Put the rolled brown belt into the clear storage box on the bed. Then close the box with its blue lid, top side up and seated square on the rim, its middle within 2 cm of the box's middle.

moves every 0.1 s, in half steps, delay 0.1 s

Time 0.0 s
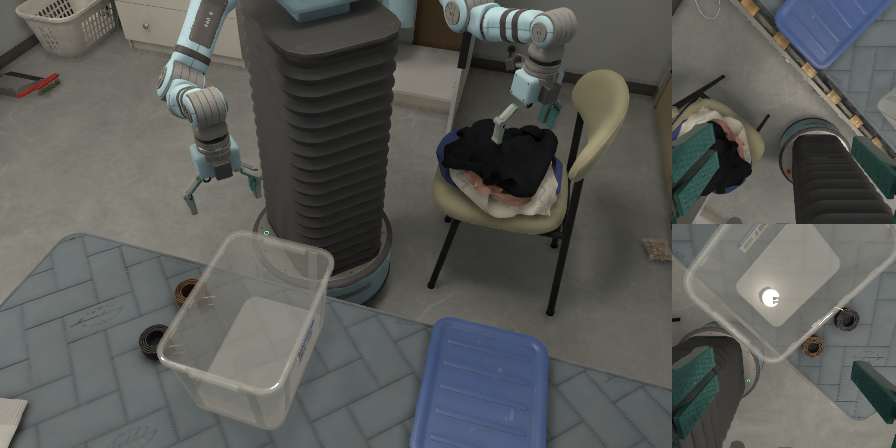C546 R439696451500600500410500456120e415659502 L595674477500600500410500456120e569631529

hold
R477516509497496498500
R444542523489492495500
R424556534486490493500
R420556540487490491500
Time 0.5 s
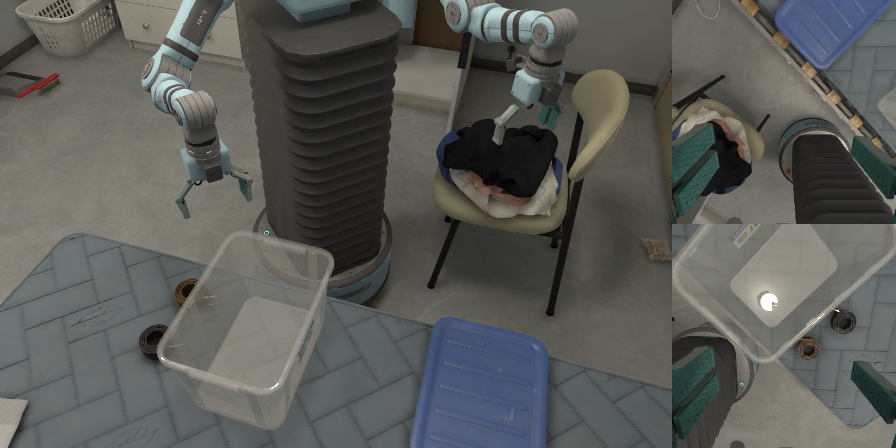C546 R432702454502600495412499453120e406657507 L595674476499600500410499456120e569631529

R426552539489490491500
R432548536489490491500
R434548533488490492500
R433548532488490492500
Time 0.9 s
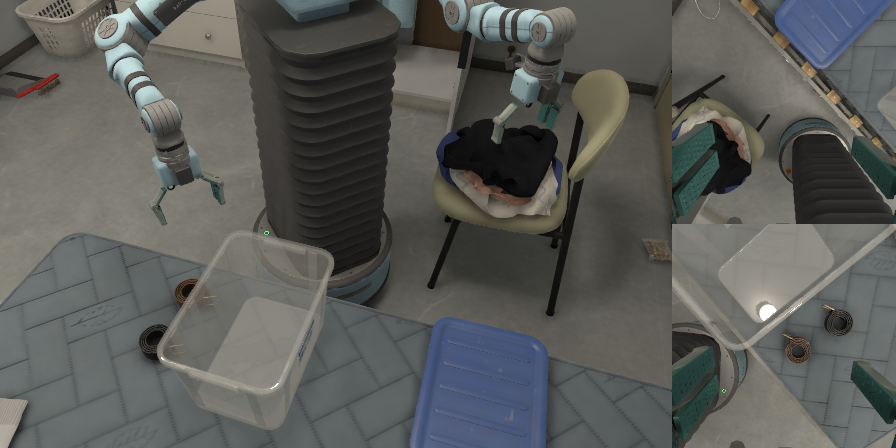C546 R417713461509599488415501447120e384642519 L595674477500600500410500456120e569631529

R429550534488490492500
R422552537487490491500
R439538529489492495500
R469514513
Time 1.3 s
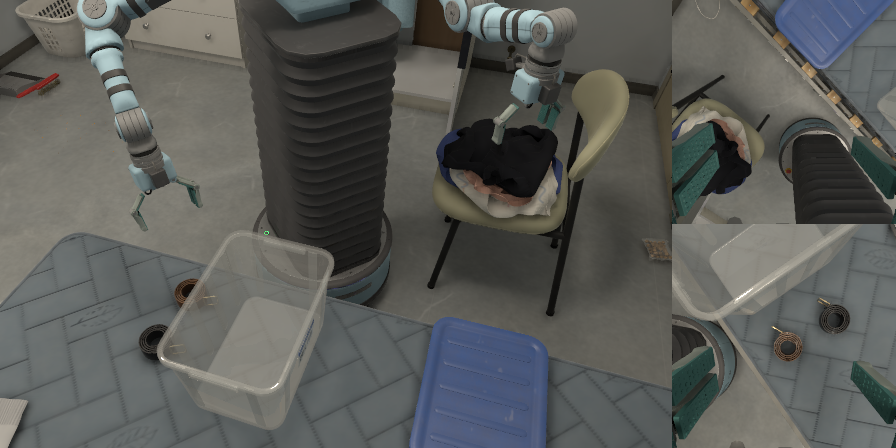C546 R400726470517596479420501440120e377630524 L595674477500600500410500456120e569631529

L502500501
hold
R503500499
hold
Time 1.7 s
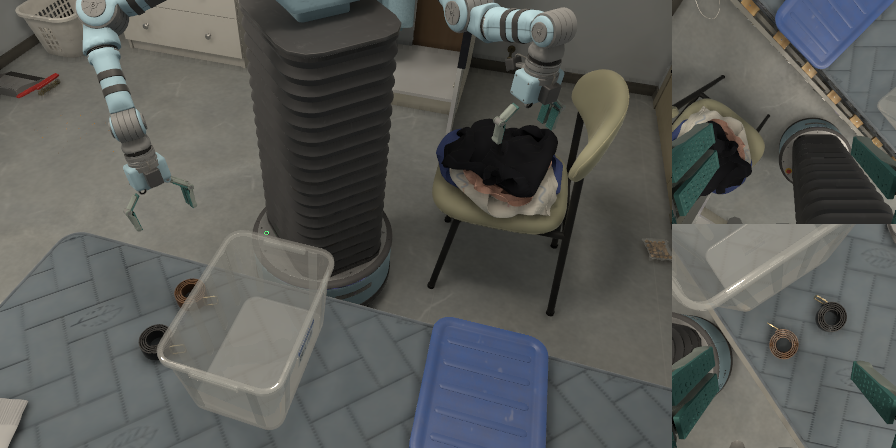C546 R398726470517596478421500439120e376629525 L595674477500600500410500456120e569631529

hold
R500506500e500504500 L500504500
R500514500e500514500 L500514500e500516500
R500524500e500524500 L500526500e500526500
